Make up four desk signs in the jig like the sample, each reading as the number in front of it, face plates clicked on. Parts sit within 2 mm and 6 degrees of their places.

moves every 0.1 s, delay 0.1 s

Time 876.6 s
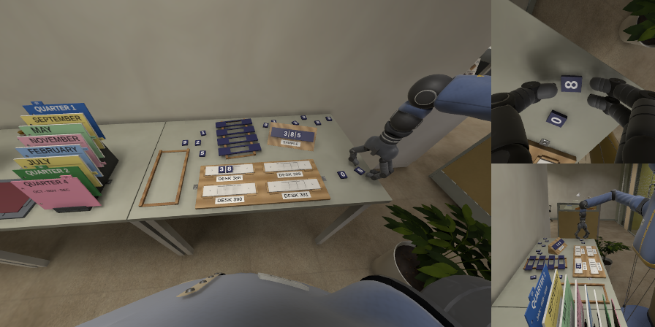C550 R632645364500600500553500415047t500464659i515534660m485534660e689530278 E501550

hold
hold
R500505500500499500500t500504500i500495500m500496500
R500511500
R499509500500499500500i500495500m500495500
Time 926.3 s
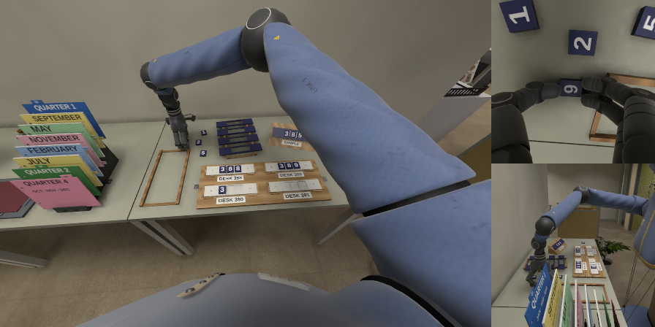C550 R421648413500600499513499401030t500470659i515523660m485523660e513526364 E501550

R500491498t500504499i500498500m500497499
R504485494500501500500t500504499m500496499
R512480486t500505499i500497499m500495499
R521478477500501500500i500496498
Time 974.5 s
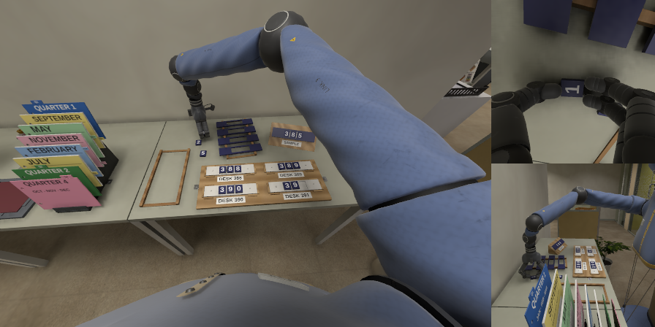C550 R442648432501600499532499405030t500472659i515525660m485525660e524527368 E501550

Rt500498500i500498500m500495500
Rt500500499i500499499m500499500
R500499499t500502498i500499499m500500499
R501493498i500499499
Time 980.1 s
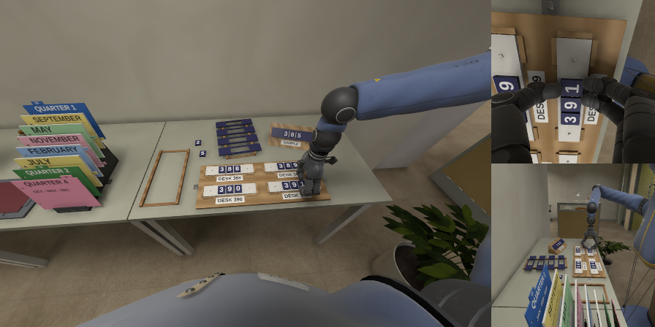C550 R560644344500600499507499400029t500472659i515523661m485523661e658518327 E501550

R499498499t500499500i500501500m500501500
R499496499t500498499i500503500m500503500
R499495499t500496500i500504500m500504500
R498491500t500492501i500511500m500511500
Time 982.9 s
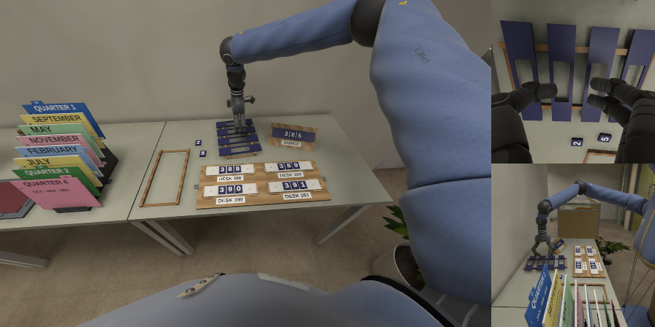C550 R491636430500600498517498401047t500464658i515534660m485534661e575513368 E501550

R492505508
R496503503
R498500500501499500500
R499499499
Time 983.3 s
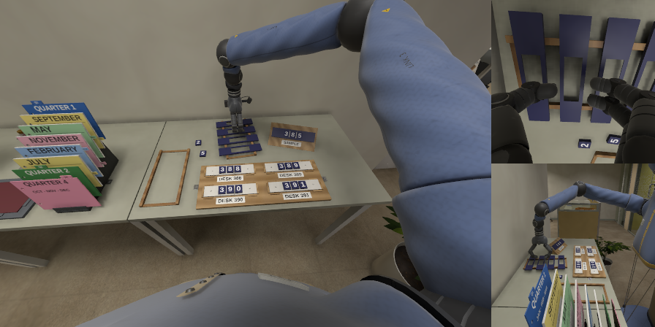C550 R488638434500600499517499402047t500464658i515534660m485534661e569516369 E501550

hold
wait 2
R500499500
hold
R500499499
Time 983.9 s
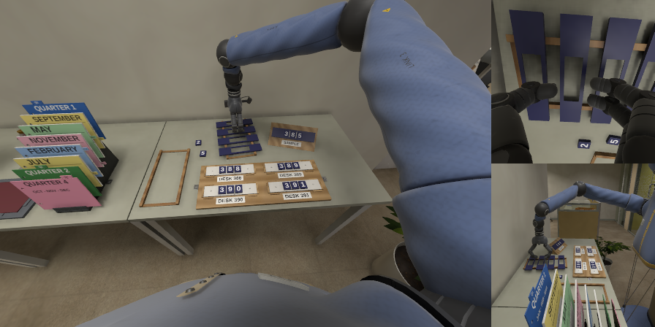C550 R488638434500600500518500402047t500464658i515534660m485534661e569516369 E501550

hold
hold
hold
R499508499
R498516500500501500500
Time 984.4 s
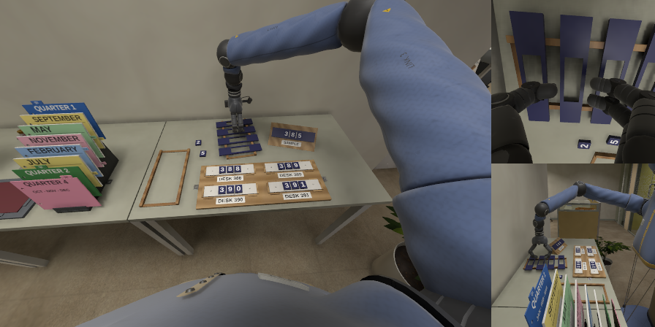C550 R488638434500600500518500402047t500464658i515534660m485534661e569516369 E501550

R498517500
R499511499
R499507498
R500504499
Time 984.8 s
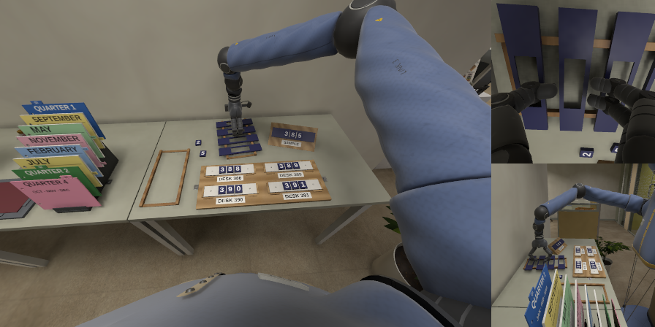C550 R488644434500600499517499401047t500464658i515534660m485534661e569521370 E501550

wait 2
R499499499
hold
Rt500503500i500496500m500497499
Rt500504500i500495500m500496499
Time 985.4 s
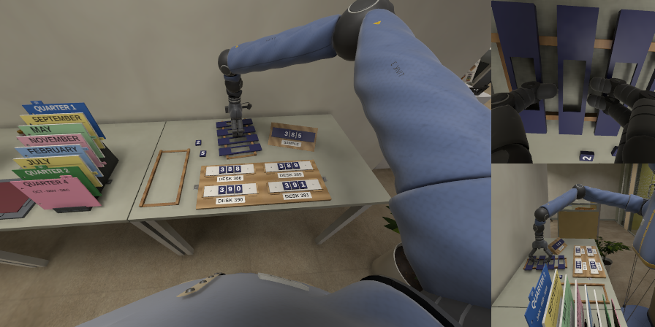C550 R488646434500600499517499401047t500465658i515534660m485534661e569522371 E501550

Rm500495499
Rt500506500i500495500m500495500
Rt500501500i500499500m500500501
Rt500504498i500498499m500498499
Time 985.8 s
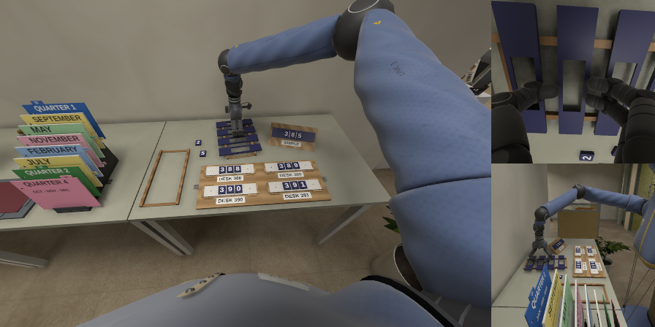C550 R488646434500600499517499401040t500468659i515531660m485531660e569521371 E501550

Rt500506497i500496498m500496498
hold
R499498499t500507497i500495498m500495498
R499493498
R499488497500501500500
R499483488
R498482476500502500500e510487496
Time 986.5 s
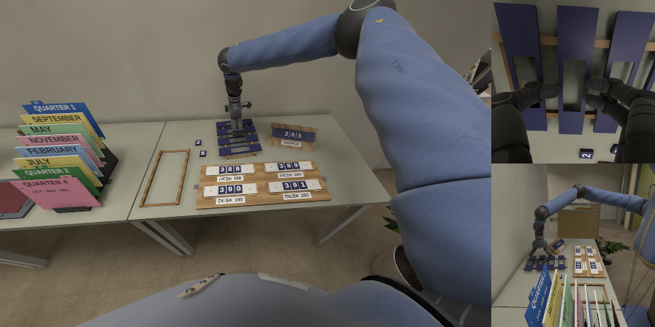C550 R488643433500600499516499401040t500468659i515531660m485531660e570519370 E501550

R497483462500502500500
R497485454500502500500
R497489448
R497493447499502500500
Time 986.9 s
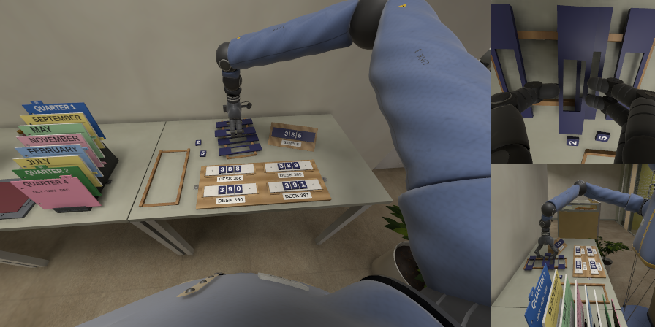C550 R487637418500600501514501401040t500468659i515531660m485531660e579513368 E501550

R496496446e513497497
R497497447499502499500e511497497
R496499446499502499500e510499498
R497502446499502500500e507505500
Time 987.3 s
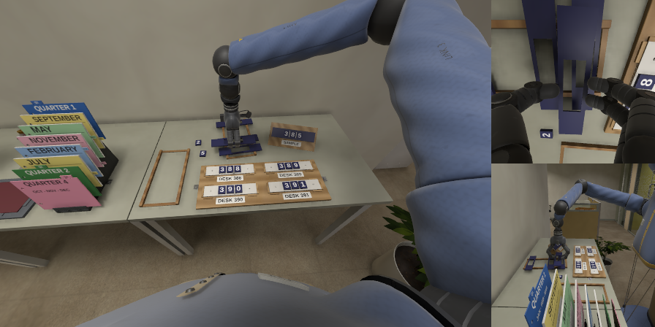C550 R486635396500600501511501401040t500468659i515531660m485531660e584511366 E501550

R497504450498502500500e506506501
R497507456499502500500e503506501
R497508463499502500500
R498508471
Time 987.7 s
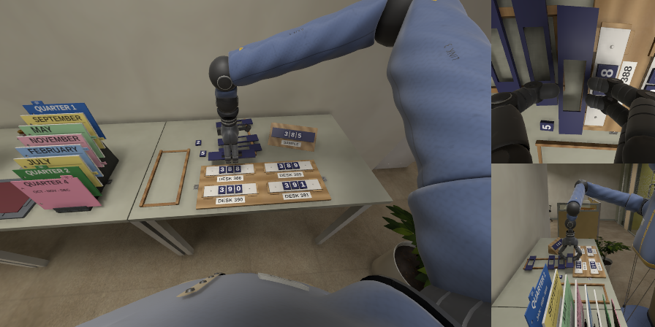C550 R485637378500600500508500400040t500468659i515531660m485531660e585513366 E501550

R499507480
R499506488
hold
R499500498
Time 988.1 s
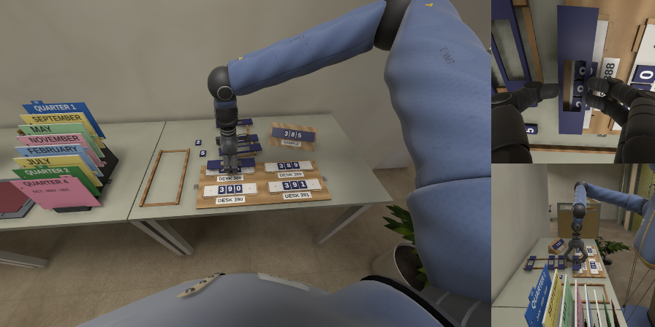C550 R485640369500600500507500400040t500468659i515531660m485531660e585515367 E501550

hold
hold
R497499494
R496500489500501500500
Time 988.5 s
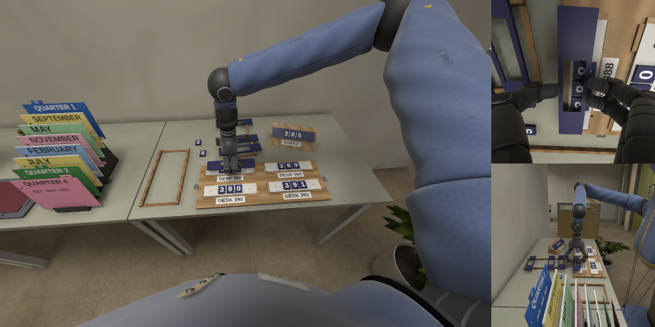C550 R485641368500600500507500400040t500468659i515531660m485531660e585515367 E501550

R496501487
R497502490
R498503494
R499503497
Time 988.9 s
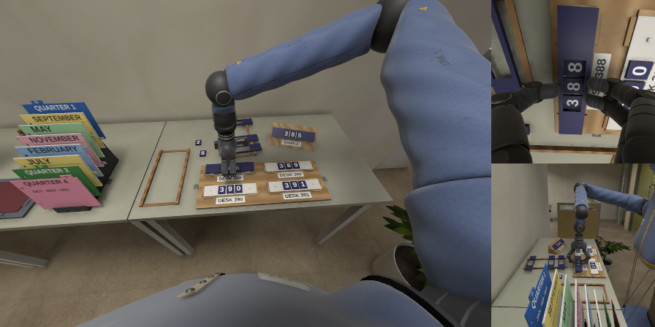C550 R484642365500600500507500400040t500468659i515531660m485531660e584517368 E501550

R499503499
R499503499
R499503499
hold
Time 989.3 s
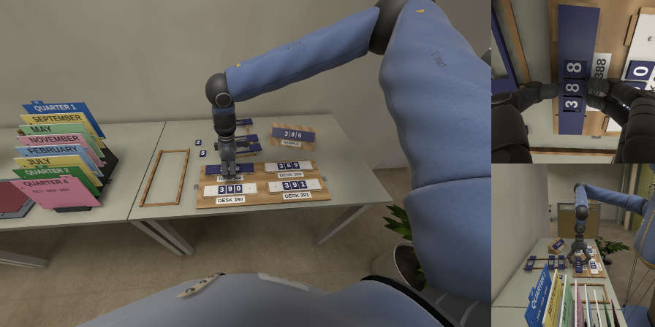C550 R484643364500600500507500400040t500468658i515531660m485531660e583517368 E501550

hold
hold
hold
R499504499t500510496i500492498m500492498
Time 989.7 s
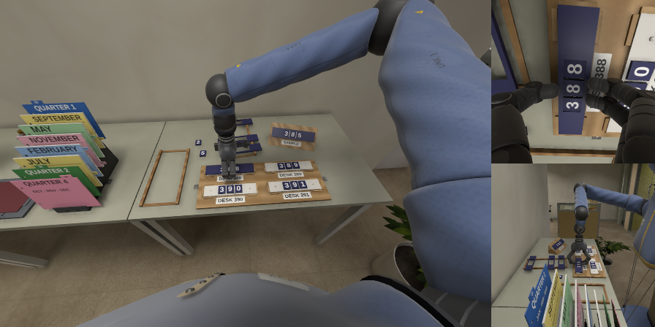C550 R484644364500600499507499400040t500468659i515531659m485531660e583518368 E501550

R499508499t500512495i500491497m500491497
R500510499i500491498
R500513500
R500513500
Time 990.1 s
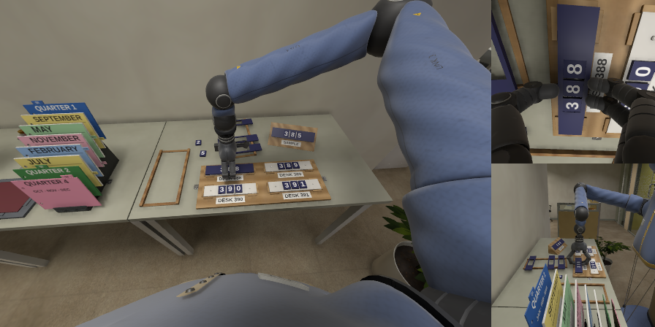C550 R483645365500600499507499400041t500468658i515531658m485531658e583519369 E501550

hold
R500509499
R500505499e498500500
R500501499e501499500
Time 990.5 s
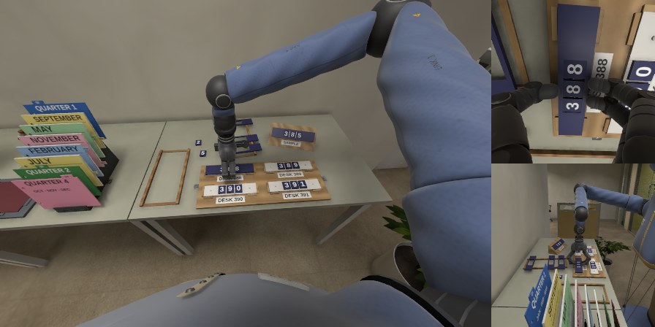C550 R483644365500600499507499400041t500468658i515531658m485531658e583518369 E501550

R500499499e502500500
R500497499
R500496499
hold
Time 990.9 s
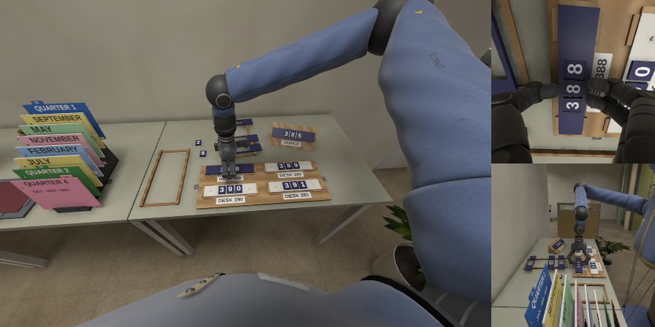C550 R484644364500600499507499400040t500468659i515531660m485531660e583517368 E501550

hold
hold
R499500499
R499501499
Ri500490496m500490496
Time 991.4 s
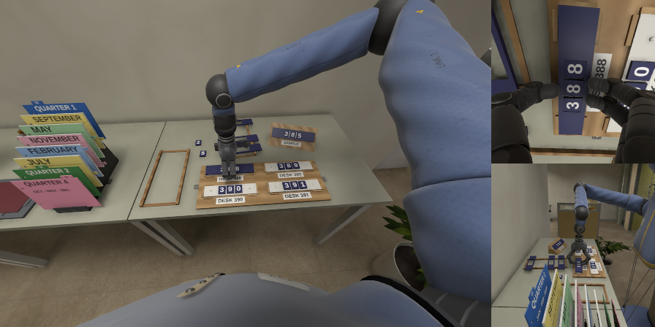C550 R484644364500600500507500400040t500468659i515531660m485531660e583518368 E501550

hold
hold
hold
hold
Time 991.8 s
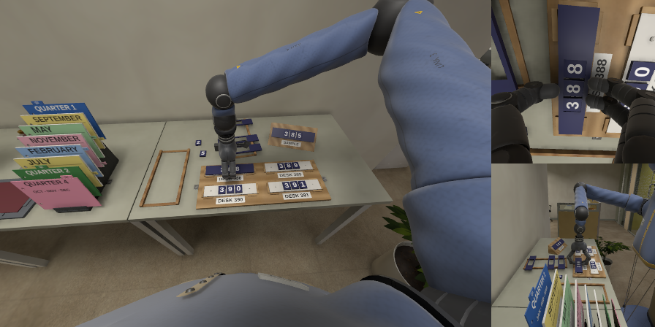C550 R484644364500600499507499400040t500468659i515531660m485531660e583518368 E501550

R499500499
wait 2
Rt500506498i500495499m500495499
R499499499t500500499i500500501m500500501
R499498499t500498500i500502500m500502500
R499496500t500497500i500503500m500503500
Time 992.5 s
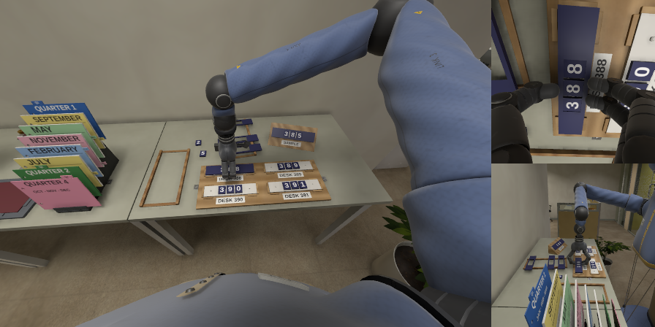C550 R484644364500600499507499400041t500468659i515531660m485531660e583518368 E501550

R499491500t500496500
R499486503500499500500t500498500
R499482514
R499480528500498500500
